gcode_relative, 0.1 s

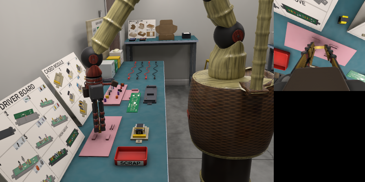R 602 209 875, 0 0 -100, 37 -93 0, 39. Camera 394 1150 1339, 4 -94 -33, -100 -3 -4

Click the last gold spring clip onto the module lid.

G91 G1 X-10.6 Y-2.0 Z5.4 A0.0 B0.0 C3.9 S30.4
